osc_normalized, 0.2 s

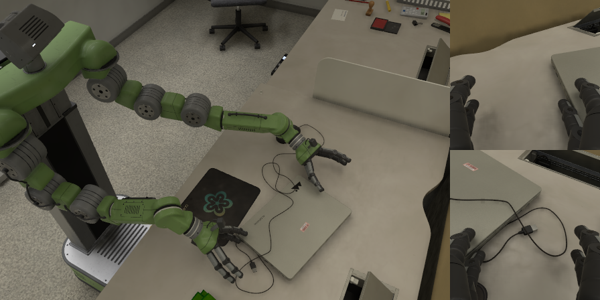R 755 -81 41, 77 18 -62, 36 -91 19, 126, tips 18 -74 147, 18 74 147, -18 74 147, -18 -67 149. L 907 334 41, 90 -22 -37, -31 -93 -19, 126, tips 18 74 147, 18 -74 147, -18 -74 147, -18 58 152. Camera 1016 -528 1075, -36 57 -74, 87 48 -5

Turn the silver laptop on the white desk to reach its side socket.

[-0.003, 0.002, 0.001, 0.000, 0.000, 0.001, -1.00, 0.000, 0.000, 0.000, 0.000, 0.000, 0.000, 0.000, 0.000, 0.000, 0.000, -0.009, -0.007, 0.002, 0.005, 0.000, -0.003, -0.005, -0.001, -1.00, 0.000, 0.000, 0.000, 0.000, 0.000, 0.000, 0.000, 0.000, 0.000, 0.000, 0.000, 0.000]
